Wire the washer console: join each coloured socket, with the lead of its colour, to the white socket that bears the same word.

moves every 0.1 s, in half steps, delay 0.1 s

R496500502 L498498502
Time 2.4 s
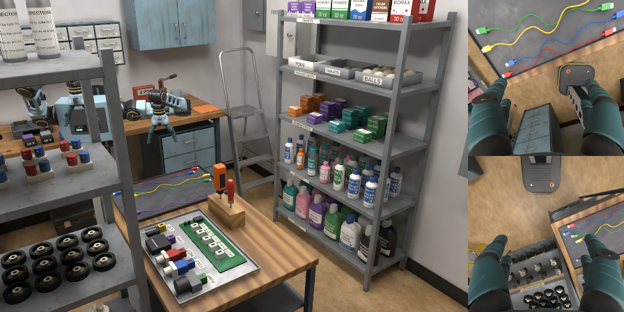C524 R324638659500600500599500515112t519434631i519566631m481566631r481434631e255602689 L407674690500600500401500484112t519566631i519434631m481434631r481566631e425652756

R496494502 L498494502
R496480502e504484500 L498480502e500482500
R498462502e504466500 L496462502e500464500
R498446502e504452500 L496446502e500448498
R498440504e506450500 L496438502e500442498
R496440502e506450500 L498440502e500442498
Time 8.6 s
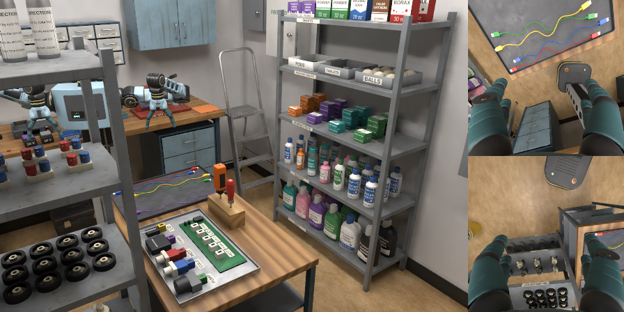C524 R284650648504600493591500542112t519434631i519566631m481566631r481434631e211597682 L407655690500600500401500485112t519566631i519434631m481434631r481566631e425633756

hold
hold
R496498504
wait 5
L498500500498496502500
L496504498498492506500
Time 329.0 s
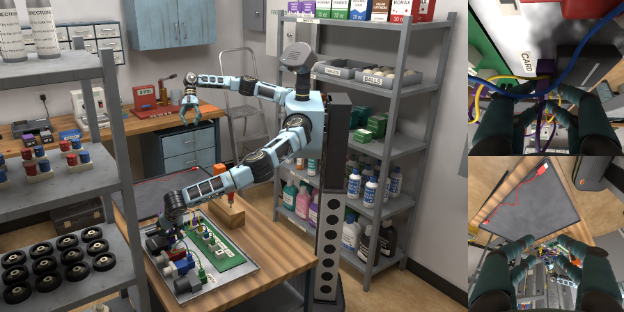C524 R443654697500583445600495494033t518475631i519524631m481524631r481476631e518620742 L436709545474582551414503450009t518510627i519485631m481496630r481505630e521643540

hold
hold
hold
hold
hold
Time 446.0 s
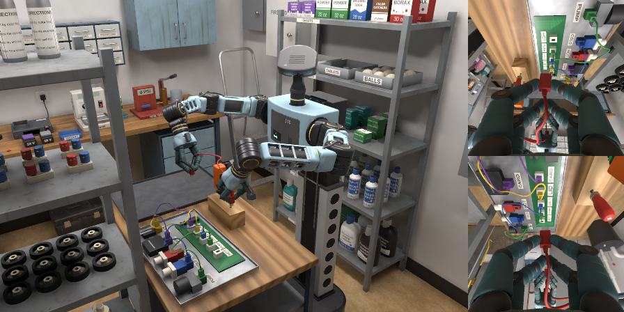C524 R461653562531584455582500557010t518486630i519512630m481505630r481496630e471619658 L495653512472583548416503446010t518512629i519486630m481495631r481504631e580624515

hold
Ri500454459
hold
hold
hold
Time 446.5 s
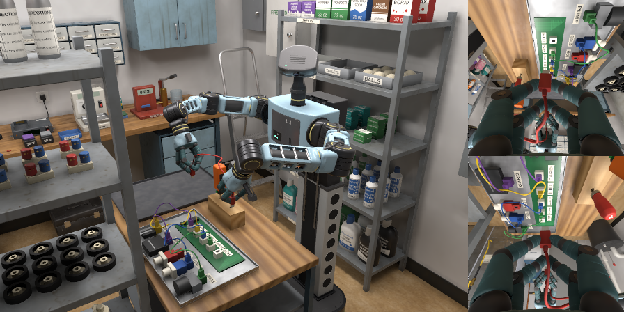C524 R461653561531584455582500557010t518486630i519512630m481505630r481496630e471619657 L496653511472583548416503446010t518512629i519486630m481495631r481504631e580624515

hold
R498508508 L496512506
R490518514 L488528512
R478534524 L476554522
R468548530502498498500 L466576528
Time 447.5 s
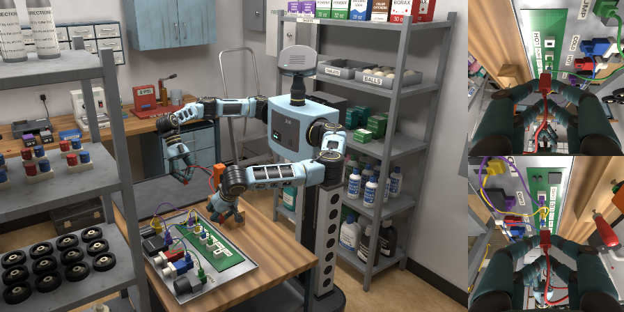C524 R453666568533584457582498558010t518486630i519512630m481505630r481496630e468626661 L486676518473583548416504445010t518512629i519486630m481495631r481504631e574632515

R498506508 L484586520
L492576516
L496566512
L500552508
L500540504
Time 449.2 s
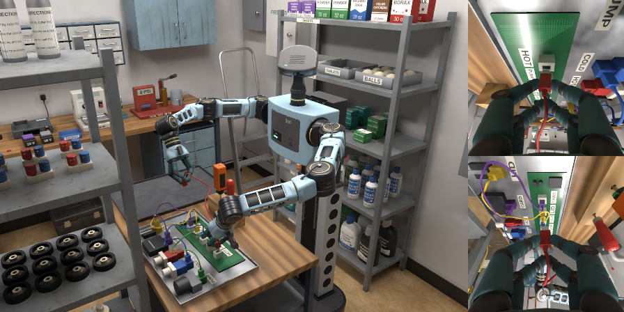C524 R452669569532584457582498558010t518486630i519512630m481505630r481496630e468627662 L482704522473584547417504445010t518512629i519486630m481495631r481504631e569643518

L498514510
L500512506
L500510502
L502508502
hold
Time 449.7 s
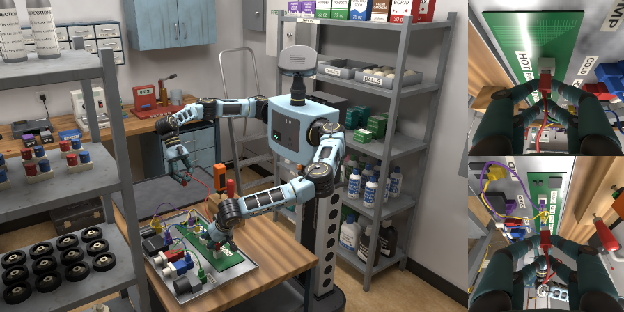C524 R452669569532584457582498558010t518486630i519512630m481505630r481496630e468627662 L481708523473584547417504445010t518511629i519486630m481495631r481504631e568645518

hold
hold
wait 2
L502506502
L502510502t501468478i500547457m500546450r500455451
L500516504t501468477i500548456m500546449r500454450
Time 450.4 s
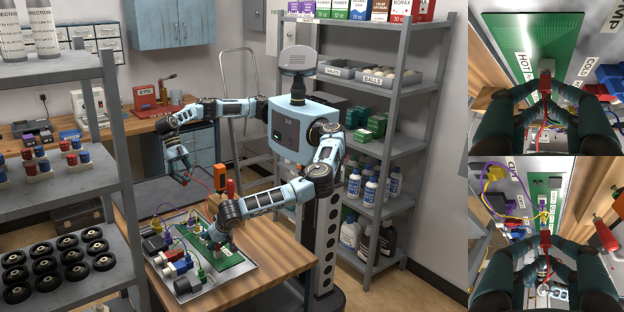C524 R452669569532584457582498558010t518486630i519512630m481505630r481496630e468627662 L481708523473584547417504445010t518511629i519486630m481495631r481504631e568645518

L500520504i500548455m500546448r500454449
L500520504
L502516504
hold
hold
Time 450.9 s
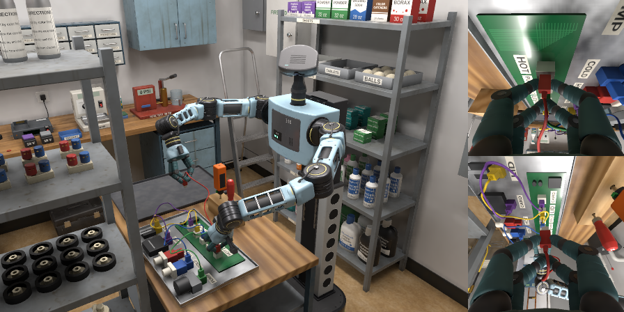C524 R452668569532584457582499558010t518486630i519512630m481505630r481496630e468627662 L481710523472584547417503445009t519511628i519486630m481495631r481504631e567646519

hold
L502506504
Rt500529483i500454457 L502496504
L502492504
L502490504
L502490504
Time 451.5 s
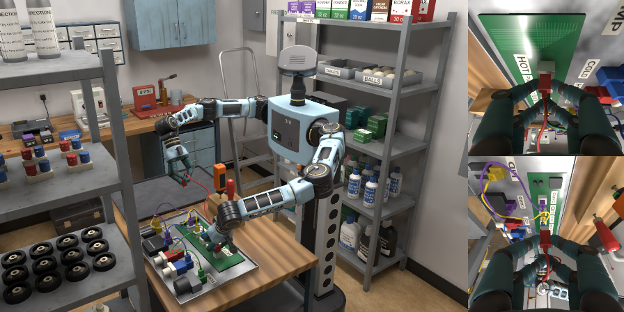C524 R452669569532584457582498558010t518486630i519512630m481505630r481496630e468627662 L481709523473584547417504445010t519511628i519486630m481495631r481504631e568646519

L502490504
hold
hold
L502506504e488498504
L502520504
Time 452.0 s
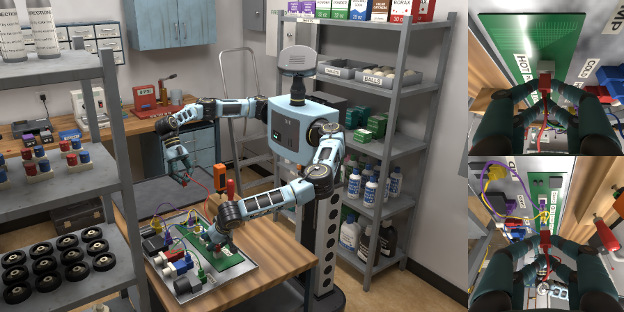C524 R452669569532584457582498558010t518486630i519512630m481505630r481496630e468627662 L481709523473584548417504445010t519511628i519486630m481495631r481504631e568645518

L502520504
hold
L502510502
L502502502t500474484i500541469m500540464r500460464
L502500502t500491496i500516493m500517491r500484491
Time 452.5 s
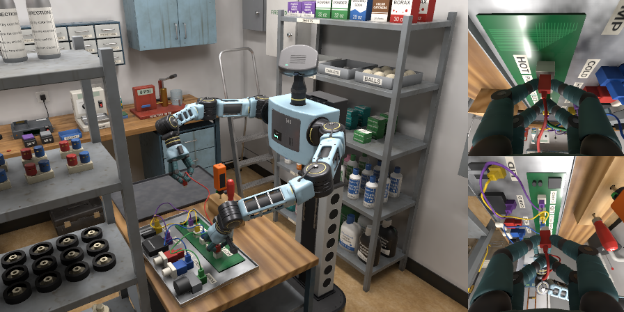C524 R452668569532584457582499558010t518486630i519512630m481505630r481496630e468627662 L481710523472584547417503445009t519511628i519486630m481495631r481504631e567645519

L502498504t500501500i500499500m500499500r500501500
Lt500503500i500497500m500497500r500503500
Lt500505501i500496500m500495500r500505500
Lt500513502i500489500m500483500r500517500
L502498502t500515502m500484500
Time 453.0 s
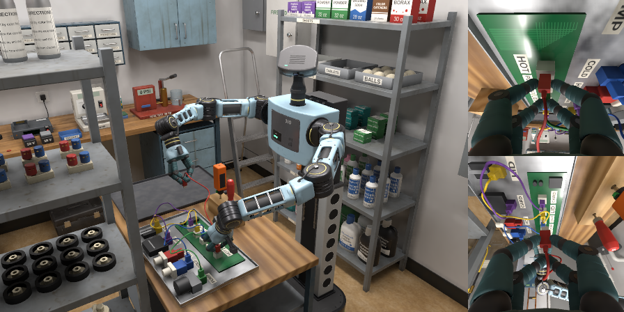C524 R452669569532584457582498558010t518486630i519512630m481505630r481496630e468627662 L481709523473584547417504445018t519515629i519481631m481491631r481509631e568645519

L504494500t500508502i500496501
L506486496t500500501
L510474488i500502500
L516460478t500498500
L520444470
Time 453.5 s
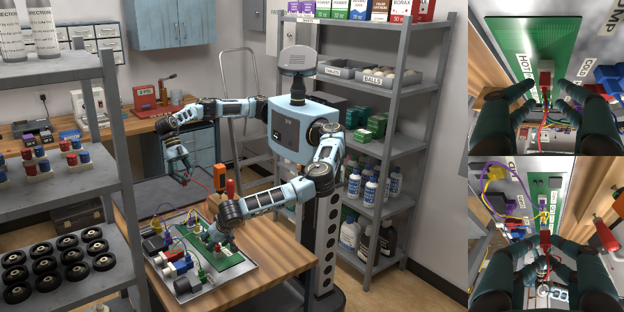C524 R452669569532584457582498558010t518486630i519512630m481505630r481496630e468627662 L482707521473584547417504445033t519524631i519475631m481476631r481523631e569644518

L526430464
L528416460
L530406460
L530398462
L530392466
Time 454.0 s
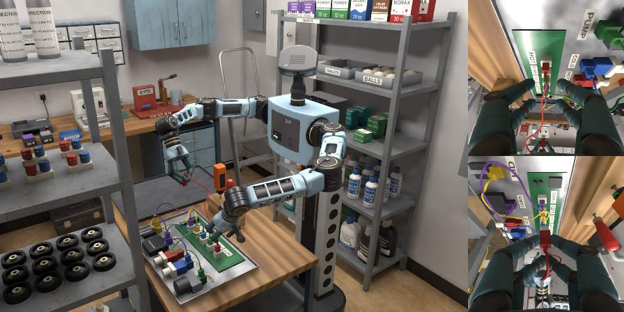C524 R452669569532584457582498558010t518486630i519512630m481505630r481496630e468627662 L488689512472584547417503445032t519524631i519476631m481476631r481524631e574638516

Ri499454456 L526386470
L524384476
L518386484
L512394492
L506414498
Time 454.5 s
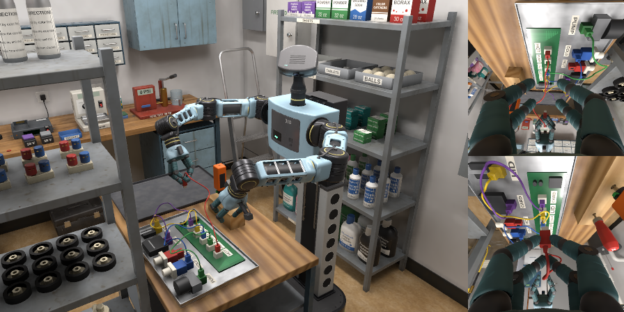C524 R452669569532584457582498558010t518486630i519512630m481505630r481496630e468627662 L493664506472584547417503445032t519524631i519476631m481476631r481524631e576629515

L504440502
L502468504
hold
L502496504
hold
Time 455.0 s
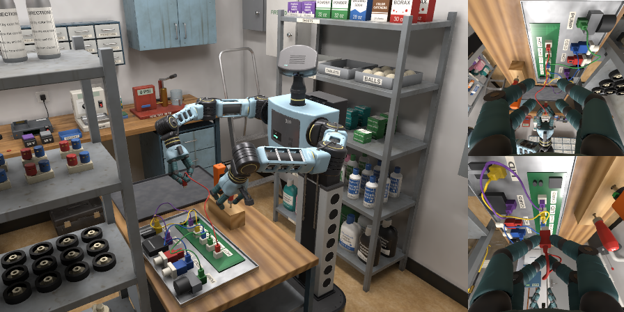C524 R452669569532584457582498558010t518486630i519512630m481505630r481496630e468627662 L493654505473584547417504445032t519524631i519476631m481476631r481524631e574625516

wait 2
R500498506 B500500501
R498498508 B500500502
R498498510500502500500 B500500504
R496500512 B500500505
R494500516500502500500 B500500506
R492500518500504500500 B499500506
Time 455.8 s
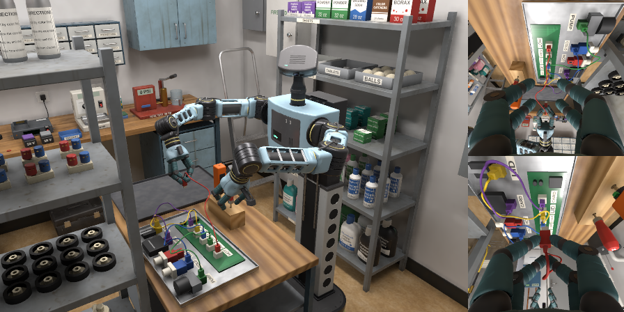C524 R452669569532584457581498558010t518486630i519512630m481505630r481496630e467627662 L495654505472584547417504444032t519524631i519476631m481476631r481524631e576625516

R492498520 B499500507
R492498522500504500500 B500501509
R490498526500504500500 B500501510
R488500526500506500500 B499500511
R486498528500506500500 B499500512
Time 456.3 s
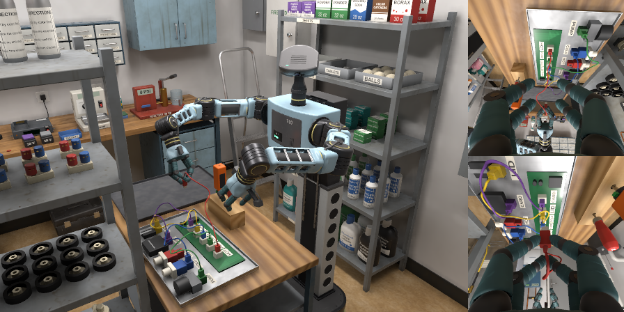C524 R452669569533584457581498558010t518486630i519512630m481505630r481496630e466627663 L499654502471584546419504442032t519524631i519476631m481476631r481524631e580625516

R486498532500506500500 B499500513
R482498534500506500500 B499500514
R482500534500506500500 B499500515
R482498536500508500500 B500501516
R480498538500508500500 B500501517
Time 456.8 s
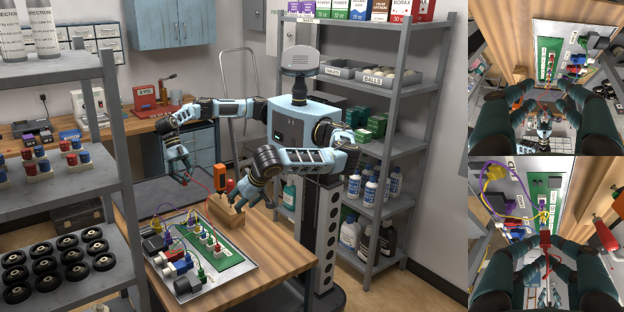C524 R452669569533584457581498558010t518486630i519512630m481505630r481496630e464627664 L507654499468584545422504438032t519524631i519476631m481476631r481524631e586625516

R480500540500508498500 B499501518
R478500542500508498500 B499500519
R478498544500508500500 B499500519
R476498546500508500500 B499500520
R474500548500510500500 B499501520
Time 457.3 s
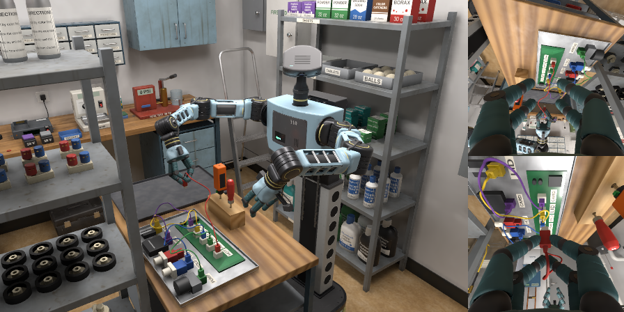C524 R452669568533584457581498558010t518486630i519512630m481505630r481496630e461627665 L517654494465584542426504432032t519524631i519476631m481476631r481524631e595625517

R474500548500510500500 B499501521
R474498548500510500500 B499501522
R474498548500510500500 B499500523
R474498552500512500500t500529484i499454455 B499500523
R472500554502512500500 L500498504 B498501523
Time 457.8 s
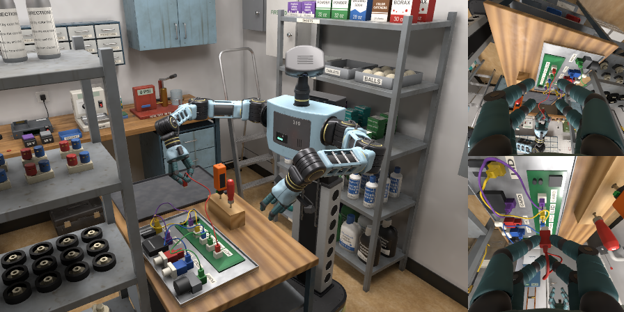C524 R452669568533584457581498559010t518486630i519512630m481505630r481496630e458627665 L528654490463584540431504427032t519524631i519476631m481476631r481524631e606625519

R470500554502512500500 B498501524
R470498554500510500500 B499501524
R472498554500510500500 B499500525
R468500554500512500500e502494548 B499501525
R470500556500512500500e502496546 Le494494500 B499501525
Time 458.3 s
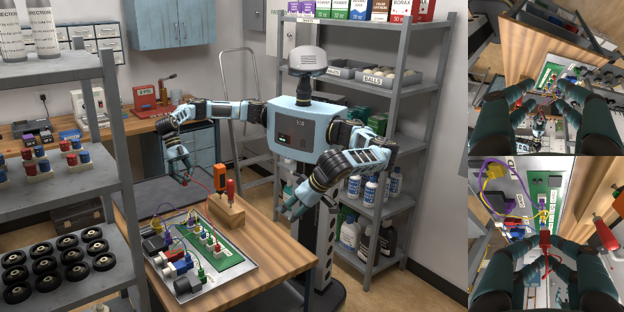C524 R452668569533584457581498558010t518486630i519511630m481505630r481496630e456628666 L543654486459584536438504422032t519524631i519476631m481476631r481524631e617625522

R470498556500512500500 B499501525
R470498556502512500500 B498500525
R470498556502512500500 B498500525
R470498556500512500500 B499501525
R470500556500512500500 B499501526
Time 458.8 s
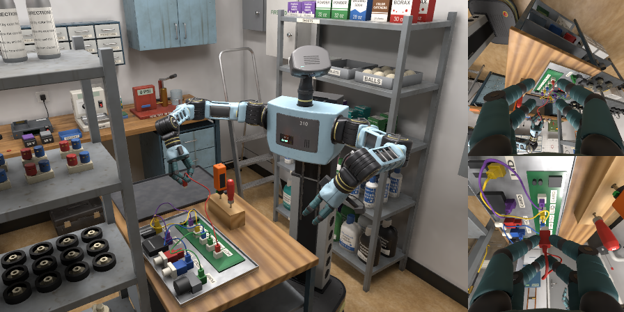C524 R452669569533584457581498558010t518486630i519511630m481505630r481496630e455628666 L560654484456584532447504416032t519524631i519476631m481476631r481524631e629624527

R470500554500510500500 B499501525
R470500554500510500500 B499500525
R470498556500512500500 B499500525
R470500556500512500500 B498501525
R470498556500512500500 B498501524
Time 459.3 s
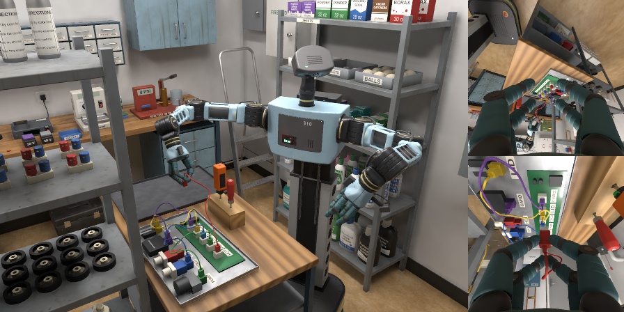C524 R452669568533584457581498559010t518486630i519511630m481505630r481496630e454630666 L574654483453584528454504411032t519524631i519476631m481476631r481524631e641624532

R472498552502510500500 B499501524
R472498552502510500500 B499500524
R472500550500510500500 B499501523
R472500550500512500500 B499501522
R474498550500512500500i499455456 B499501522
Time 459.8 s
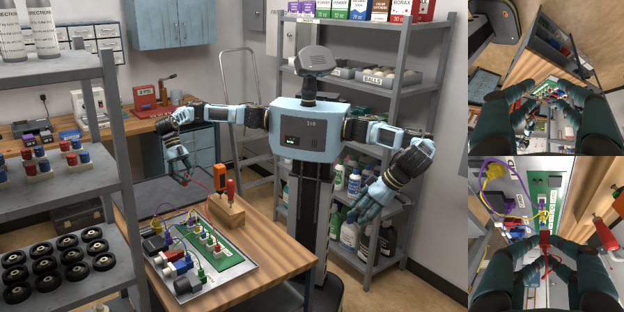C524 R452669568533584457581498559010t518486630i519511630m481505630r481496630e454631666 L591654483451584523463504407032t519524631i519476631m481476631r481524631e651624538

R474498548500510500500 B499500522
R476498546500508500500 B499500521
R476500544500508500500 B499500520
R476500542502510500500 B499501519
R478500542502510500500 B499501519
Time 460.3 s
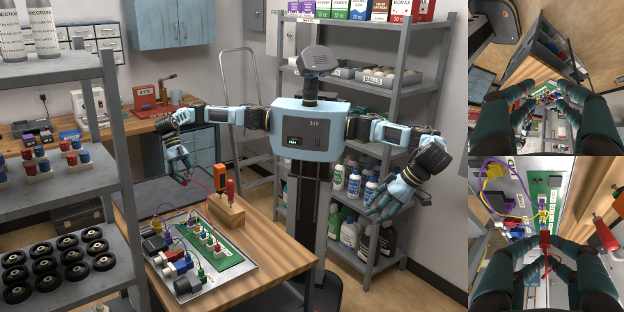C524 R452668569533584457581498559010t518486630i519511630m481505630r481496630e455633666 L603654485449584519470504405032t519524631i519476631m481476631r481524631e659624544

R480498540500508500500 B499500518
R480498538500508500500 B499500517
R478500538500508500500 B499501516
R480500534500508500500 B499501515
R484498532500506500500 B499500514
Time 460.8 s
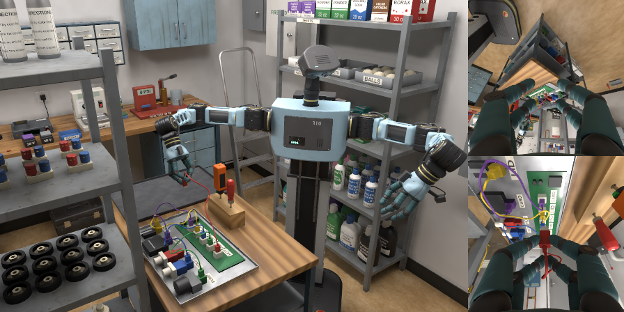C524 R452669569533584457581498558010t518486630i519511630m481505630r481496630e457634665 L615654487448584516477504403032t519524631i519476631m481476631r481524631e666624550

R486498530500506500500 B499500514
R486498528500506500500 B500500513
R488498526500506500500 B500500511
R488498524e506508514 B499500510
R488500522500504500500e506510510 B499501509
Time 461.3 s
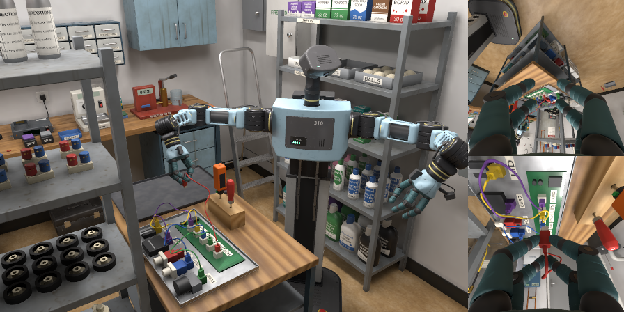C524 R452668569533584457581498558010t518486630i519511630m481505630r481496630e458635665 L623654489447584513482504402032t519524631i519476631m481476631r481524631e671624554

R490498520500504500500 B500501508
R492498518500504500500 B500500507
R494500514 B500500506
R494500512500502500500 B500500505
R496500510 B500500504
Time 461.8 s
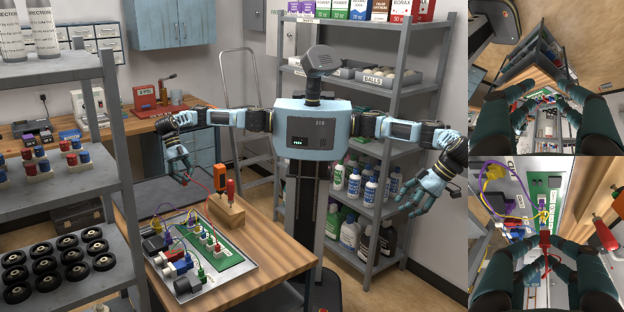C524 R452668569533584457581498558010t518486630i519511630m481505630r481496630e458636664 L627654490447584512485504401032t519524631i519476631m481476631r481524631e674624557

R498498508500502500500
B500500501
hold
hold
hold
R500502488t501530483i499455457
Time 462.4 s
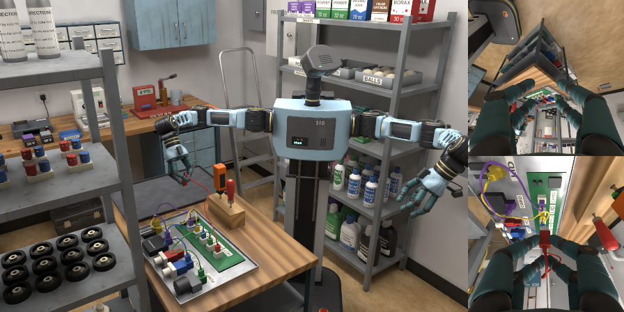C524 R452669569533584457582498558010t518486630i519511630m481505630r481496630e459637664 L629654491447584511486504401032t519524631i519476631m481476631r481524631e674624558

R498504470
R494510440
R492516414
R490520394498498502500
R490522384
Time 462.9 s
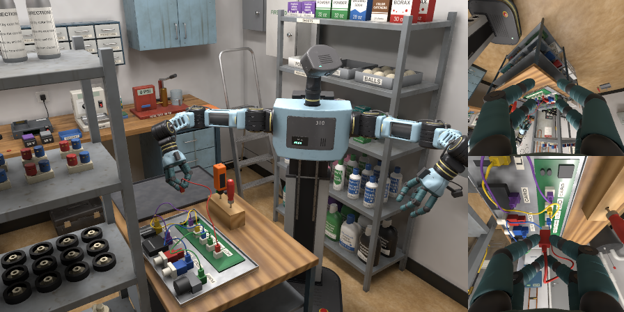C524 R450671557534584457581497558010t520486630i519511630m481505630r481496630e456635656 L628654491447584511486504401032t519524631i519476631m481476631r481524631e674624558

R490520380
R490522382
R492528392
R496536404496500502500
R502550426e516502420 Le496502498
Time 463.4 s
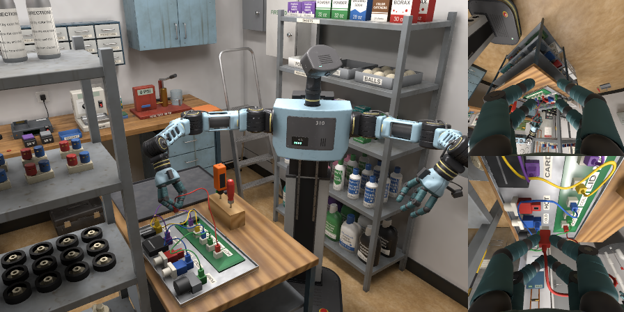C524 R448677531534584457580498559010t520486630i519511630m481505630r481496630e454632630 L628654491447584511486504401032t519524631i519476631m481476631r481524631e675624558

R508560448
R508566470
R508566484
R506554494
R506542498
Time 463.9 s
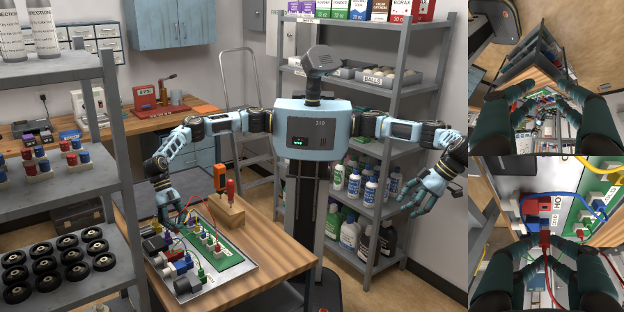C524 R449691521534583456580499560010t520486630i519511630m481505630r481496630e457634617 L629654491447584511486504401032t519524631i519476631m481476631r481524631e675624558

R502526502
R502514502
R500506502
hold
hold
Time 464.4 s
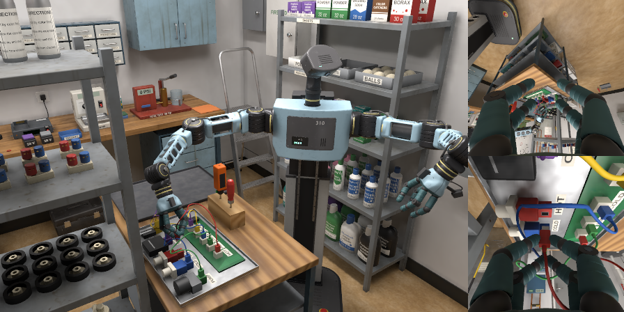C524 R450696521533583456580499559010t520486630i519511630m481505630r481496630e458636616 L629654491447584511486504401032t519524631i519476631m481476631r481524631e675624558

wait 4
R506496502
hold
hold
hold
Rt499531482
R500500502
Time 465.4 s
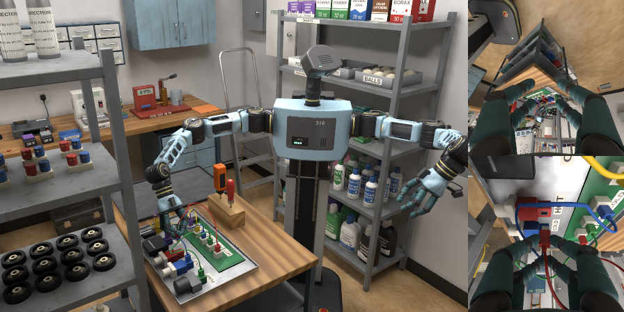C524 R450696521533583456581499559010t520486630i519511630m481505630r481496630e458636617 L629654491447584511485504401032t519524631i519476631m481476631r481524631e675624558

R498506504
R496512506
R498520506
R500524504
R502526502
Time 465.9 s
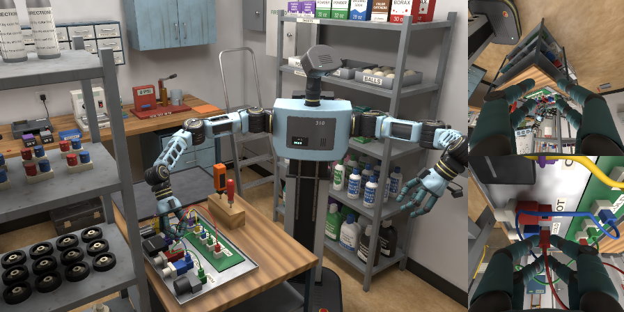C524 R449698521533583456581499559010t519486630i519511630m481505630r481496630e458637616 L629654491447584511485504401032t519524631i519476631m481476631r481524631e675624558

R502526500
R504524500t500532479i500456463
R504522498
R504518496
R506514496
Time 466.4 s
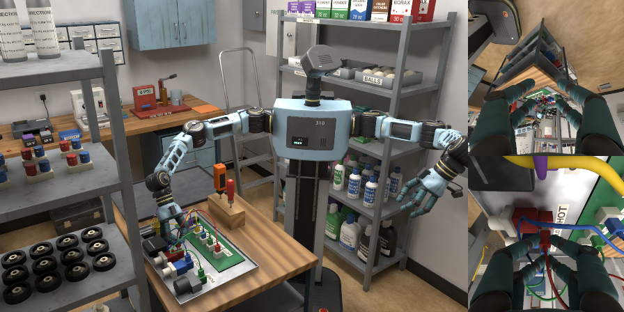C524 R450704521533583456580499559010t519486630i519512630m481505630r481496630e458639615 L629654491447584511485504401032t519524631i519476631m481476631r481524631e675624558

R504512498
R502510502
R502508504
hold
hold
